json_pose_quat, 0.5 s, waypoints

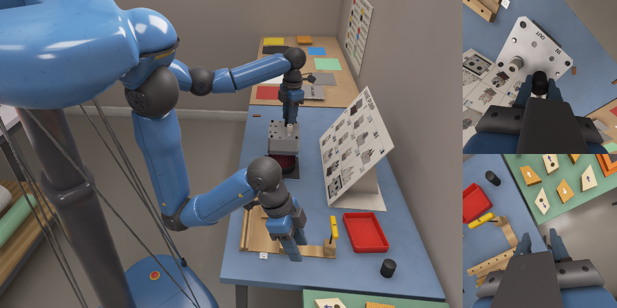R 242 -522 994, 19 -36 -91, -88 -47 0, 40. L 637 -117 1030, 0 0 -100, 31 95 0, 32. Base. Camera -190 -836 1650, 49 64 -59, 78 -62 -3
{"right": {"position": [0.242, -0.522, 0.994], "rotation": [0.109, 0.838, -0.503, 0.180], "gripper": 0.040}, "left": {"position": [0.637, -0.117, 1.030], "rotation": [0.000, 0.158, 0.987, 0.001], "gripper": 0.032}, "base": [0.000, 0.000, 0.000]}

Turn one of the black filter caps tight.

{"left": {"position": [0.636, -0.117, 1.030], "rotation": [0.000, 0.157, 0.988, 0.001], "gripper": 0.047}}
